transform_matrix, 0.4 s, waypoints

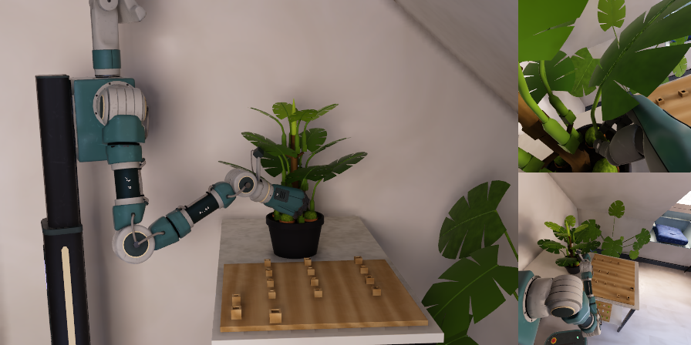R 542 -165 154, 57 61 -55, 72 -69 -1, 1, tips 16 36 124, 17 59 125, 6 46 63, -10 43 56, -22 42 50. Base. Camera -196 -1810 594, 35 92 -19, 93 -36 -2
matrix: 0.387 0.723 0.572 0.542 0.390 -0.690 0.609 -0.165 0.835 -0.013 -0.550 0.154; gripper: 0.001; thumb: 0.016 0.036 0.124; index: 0.017 0.059 0.125; middle: 0.006 0.046 0.063; ring: -0.010 0.043 0.056; little: -0.022 0.042 0.050
base: 0.000 0.000 0.000

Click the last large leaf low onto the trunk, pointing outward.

matrix: 0.391 0.717 0.577 0.542 0.386 -0.697 0.605 -0.166 0.835 -0.014 -0.549 0.146; gripper: 0.000; thumb: 0.018 0.052 0.119; index: 0.019 0.043 0.119; middle: 0.006 0.045 0.063; ring: -0.010 0.044 0.055; little: -0.021 0.041 0.051
base: 0.000 0.000 0.001
